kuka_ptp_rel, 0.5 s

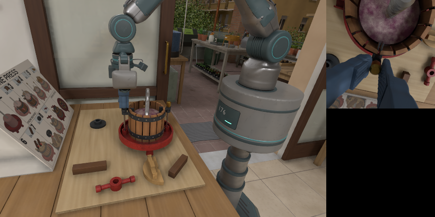R joints 2 42 94 1 44 5, 626 -12 182, 0 1 -100, 13 99 1, 16. Torso joints 289. Base. Camera 730 584 466, -35 -82 -44, -93 36 7

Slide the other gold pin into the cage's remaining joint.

PTP_REL {A1 -0.05, A2 0.76, A3 -0.03, A4 0.02, A5 -0.70, A6 0.03}
GRIP(9.4)
